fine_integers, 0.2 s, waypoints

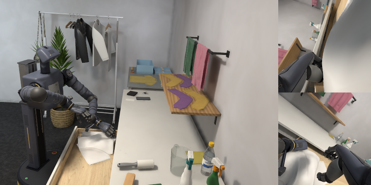R 452 -118 218, 30 6 -95, 93 19 30, 59, tips 15 10 124, 21 84 126, 4 84 125, -13 84 121, -27 86 110. L 604 42 32, 62 27 -74, -71 60 -37, 1, tips 16 -42 123, 21 -58 126, 4 -58 125, -13 -56 122, -28 -58 109. Base. Camera 1241 -1497 1042, -25 90 -35, 95 29 6
45158,-11835,21823,18489,22690,3534,5926,1455,964,12436,2124,8372,12561,363,8406,12529,-1272,8440,12139,-2737,8635,10961,60391,4197,3241,-11532,21061,-795,97,1624,-4167,12301,2126,-5762,12568,388,-5767,12545,-1266,-5572,12174,-2758,-5750,10916,0,0,0

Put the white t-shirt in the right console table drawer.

45175,-11807,21838,18488,22692,3526,5905,1459,941,12434,2121,8390,12561,368,8371,12536,-1267,8409,12140,-2739,8631,10963,60405,4222,3207,-11524,21056,-781,1444,1465,-3049,12500,2120,-6050,12493,383,-6064,12534,-1265,-6082,12175,-2804,-6191,10916,1,0,1
